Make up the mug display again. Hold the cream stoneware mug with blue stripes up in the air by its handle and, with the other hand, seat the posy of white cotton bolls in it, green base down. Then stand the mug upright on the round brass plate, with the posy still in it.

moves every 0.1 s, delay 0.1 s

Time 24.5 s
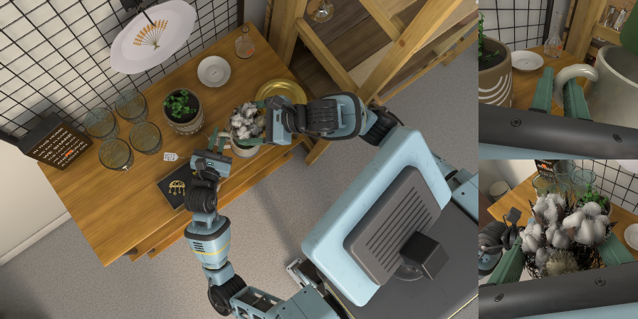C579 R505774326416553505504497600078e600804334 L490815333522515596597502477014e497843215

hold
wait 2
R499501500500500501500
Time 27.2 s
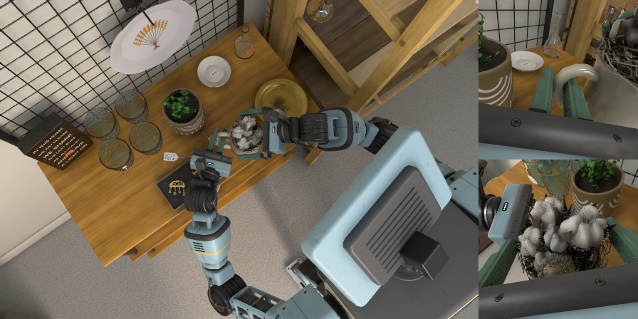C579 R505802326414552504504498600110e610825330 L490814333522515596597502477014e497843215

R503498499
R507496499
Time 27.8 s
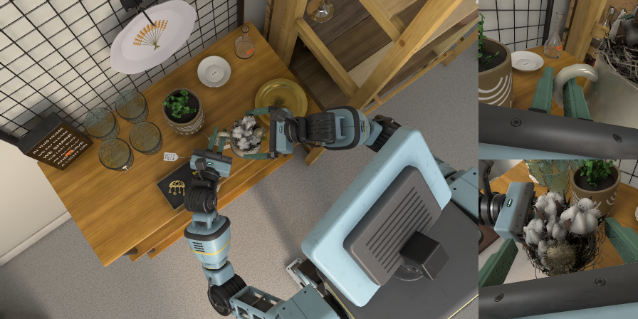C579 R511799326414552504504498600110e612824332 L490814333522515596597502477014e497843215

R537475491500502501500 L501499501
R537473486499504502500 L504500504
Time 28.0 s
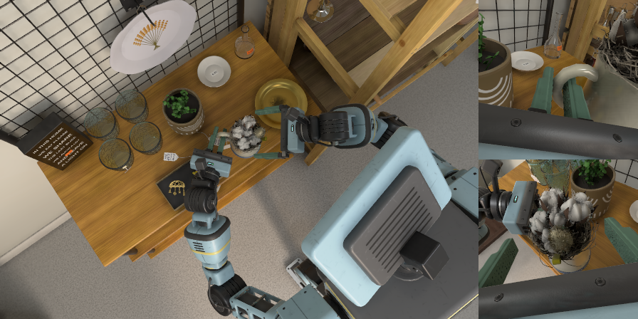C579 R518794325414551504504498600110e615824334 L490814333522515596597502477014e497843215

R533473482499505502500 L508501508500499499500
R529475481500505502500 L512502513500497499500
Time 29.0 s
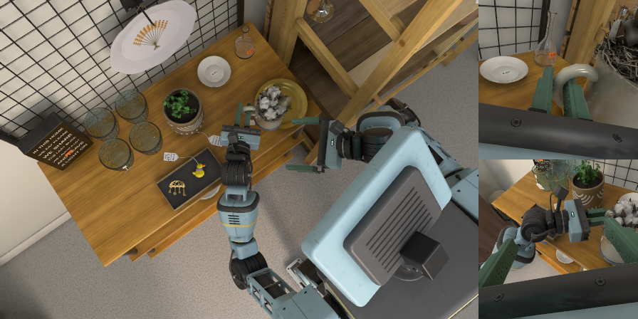C579 R537779315413547513514500599110e617815341 L508820355510515598599502490014e514847234

L518508520500496499500
L514508515500497499500
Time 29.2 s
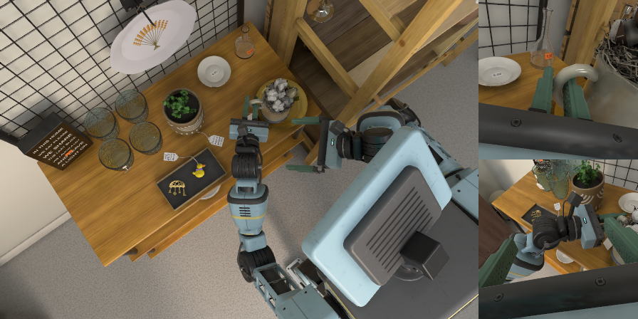C579 R537779315413547513514500599110e617815341 L513822360506516599600503493014e520847238

L510507511500498499500
L506504507
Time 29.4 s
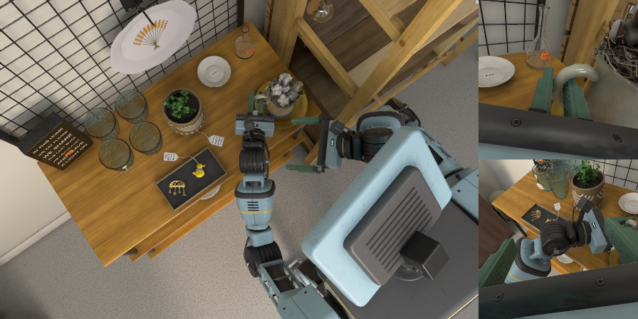C579 R537779315413547513514500599110e617815341 L516824365503516599600503496014e526848242

L504502503
hold
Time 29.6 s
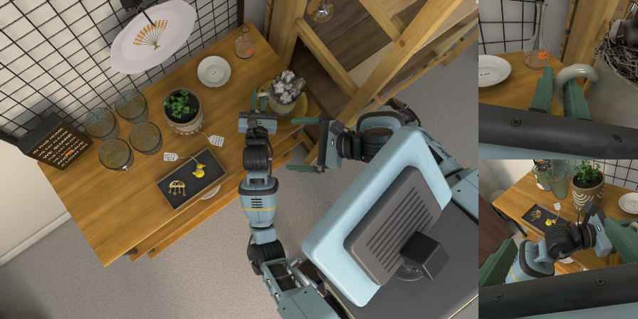C579 R537779315413547513514500599110e617815341 L517825366503516599600502497014e526848242

hold
hold
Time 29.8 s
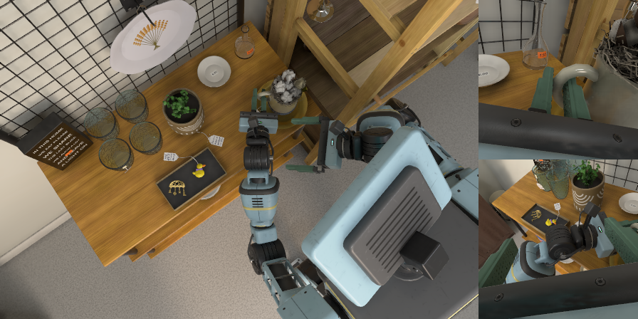C579 R537779315413547513514500599110e617815341 L518825366503516599600502497014e527848242

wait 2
L499499498
L499498497
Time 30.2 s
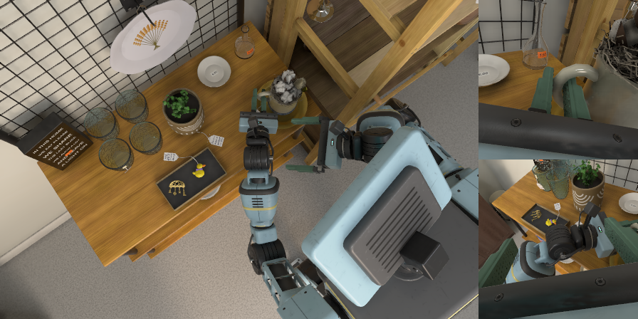C579 R537779315413547512514500599110e617815341 L518825366503516599600502497014e527848242

hold
hold
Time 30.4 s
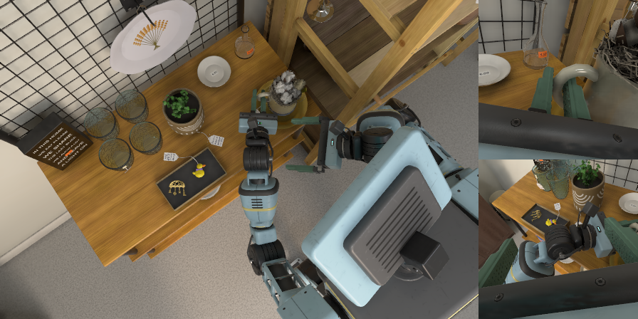C579 R537779315413547512514500599110e617815341 L517825365503516599600502497014e526848242

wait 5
L500500500
L500501500
L500504501
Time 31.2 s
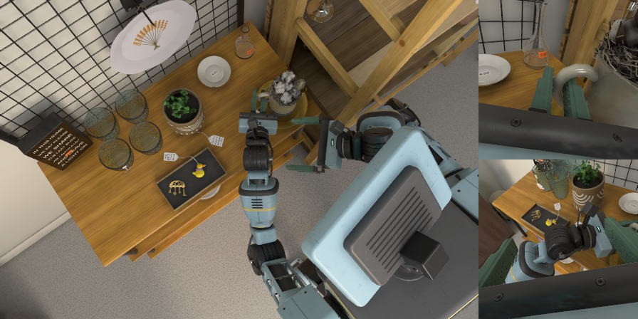C579 R537779315413547513514500599110e617815341 L517825365503516599600502497014e526848242

L500508501501500499500
L500511501
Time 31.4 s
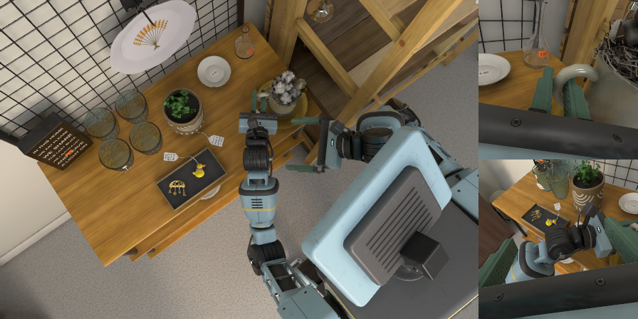C579 R537779315413547513514500599110e617815341 L517826366503516599600502497014e527848242

L500513501
L500511502501500498500
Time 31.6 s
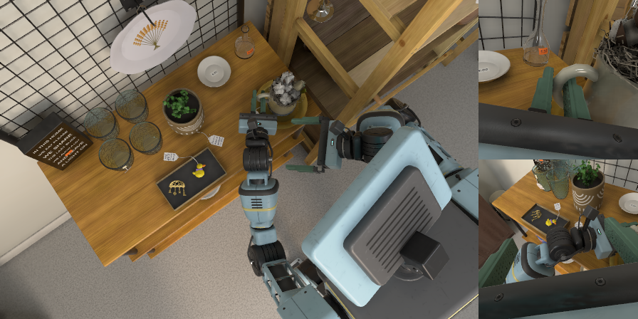C579 R537779315413547513514500599110e617815341 L517829366503515599600502497014e527849241

L500511501
L500508500500500499500
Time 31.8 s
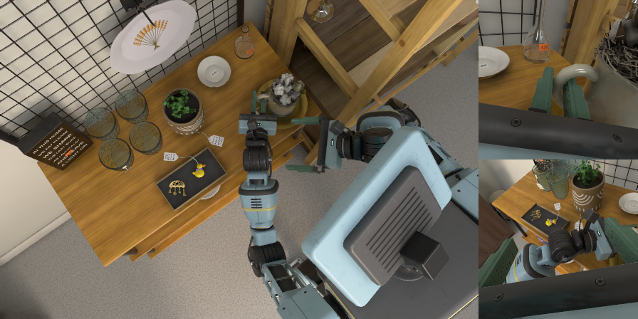C579 R537779315413547513514500599110e617815341 L517831366503515599600501497014e527849240

L500506500
L500504500500500500520
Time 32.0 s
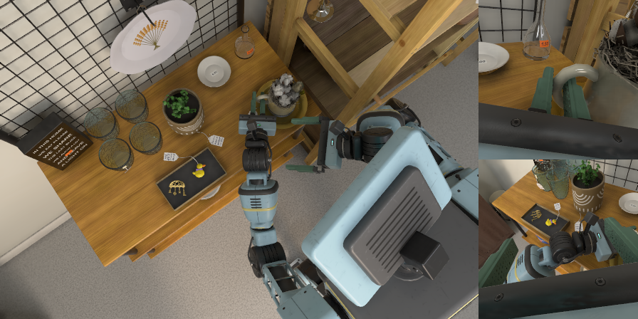C579 R537779315413547513514500599110e617815341 L517833366503515599600501497014e527849240

hold
hold
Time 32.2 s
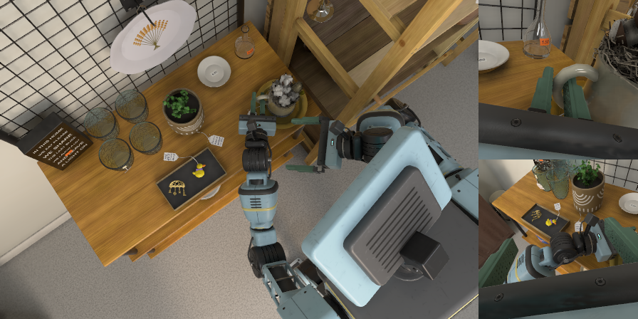C579 R537779315413547513514500599110e617815341 L517834367503514599600502497028e527849240

hold
hold
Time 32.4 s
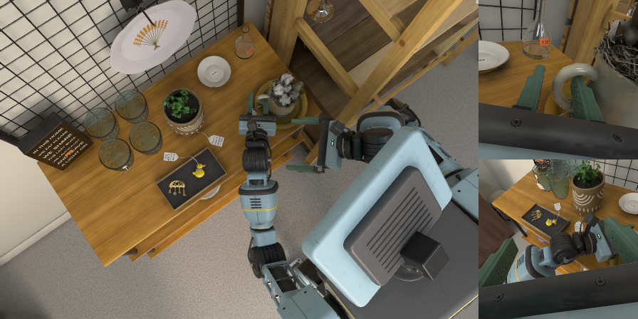C579 R537779315413547512514500599110e617815341 L517834366503515599600501497034e527849240

hold
L500500497
L500499493
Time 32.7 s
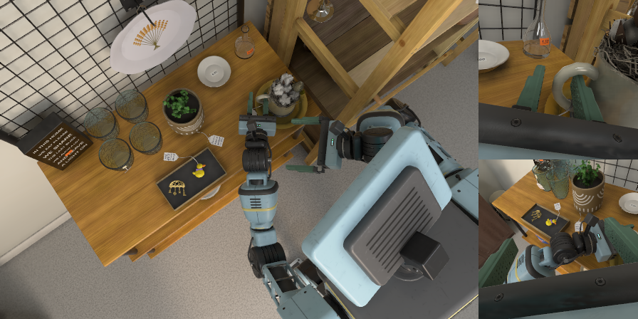C579 R537779315413547512514500599110e617815341 L517834366503515599600501497034e527850239

L499498488
L499496482500500500504
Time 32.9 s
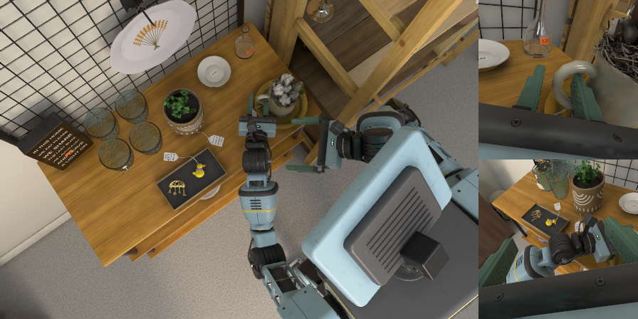C579 R537779315413547512514500599110e617815341 L517834365503515599600501497034e527850238

L499494476
L499491472500500500513
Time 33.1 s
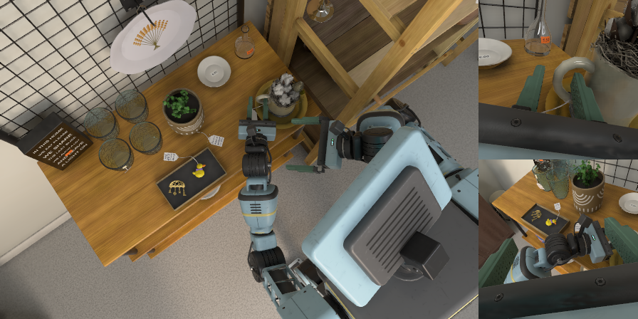C579 R537779315413547512514500599110e617815341 L517833360503515599600501497038e527853233

L498486470
L499481470500500500515
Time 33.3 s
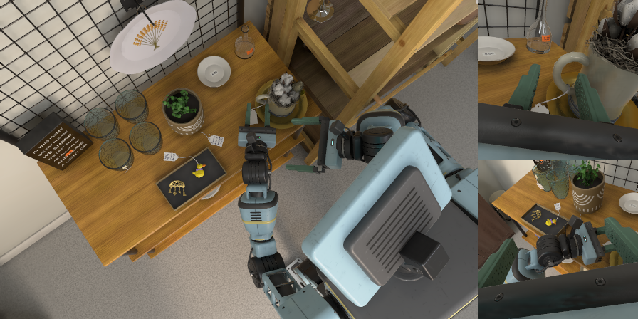C579 R537779315413547512514500599110e617815341 L517832355503515599600501497051e527854231

L499479474
L499480479500500500507
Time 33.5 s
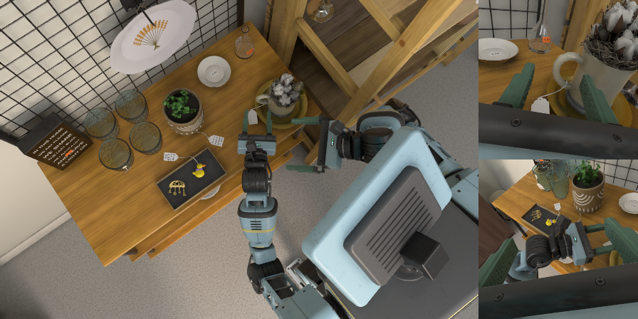C579 R537779315413547512514500599110e617815341 L517828349503515599600501497065e526855227

L499485486
L499490492
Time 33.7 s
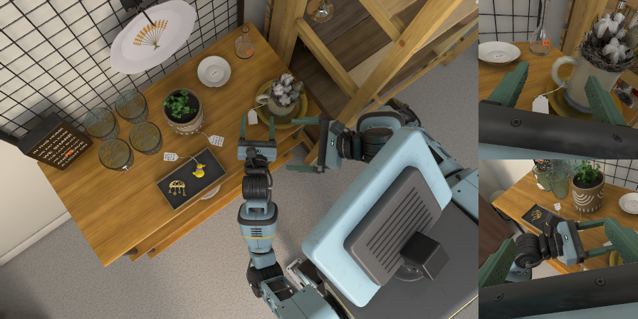C579 R537779315413547512514500599110e617815341 L517823344503515599600501497072e526856225

L500495497
hold
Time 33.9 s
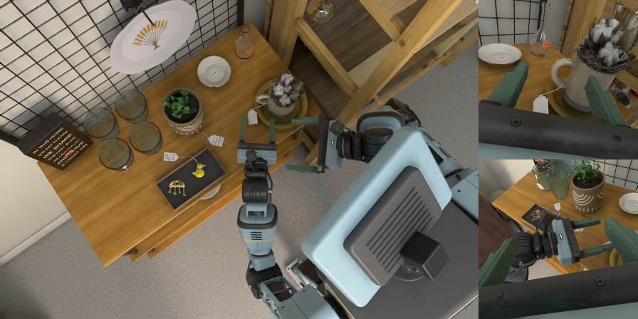C579 R537779315413547512514500599110e617815341 L516821342503515599600501497072e525856225

hold
hold
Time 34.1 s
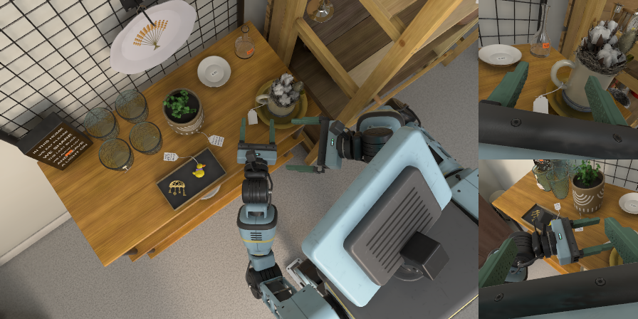C579 R537779315413547513514500599110e617815341 L517821342503515599600501497072e525856225

L500500500
hold
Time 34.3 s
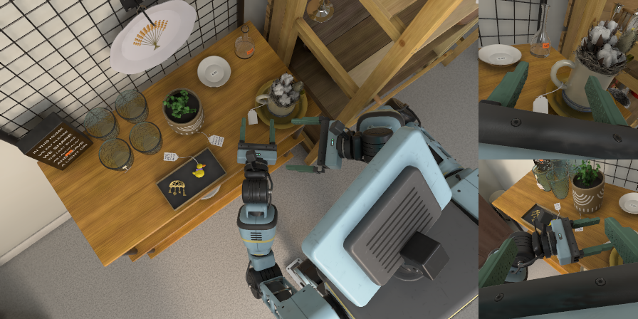C579 R537779315413547513514500599110e617815341 L517821342503515599600501497072e525856225

hold
hold
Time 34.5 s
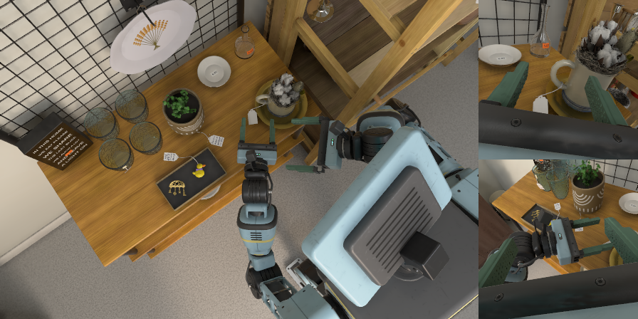C579 R537779315413547513514500599110e617815341 L517821342503515599600501497072e525856225

hold
hold
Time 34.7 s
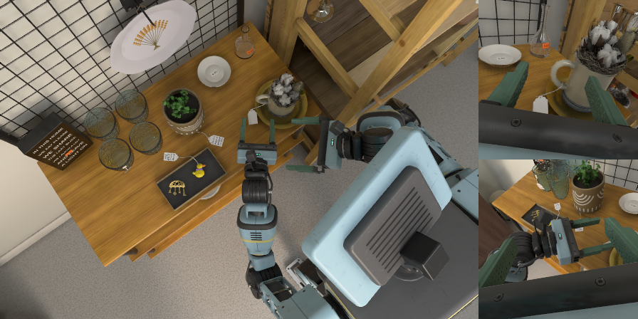C579 R537779315413547513514500599110e617815341 L517821342503515599600501497072e525856225

done
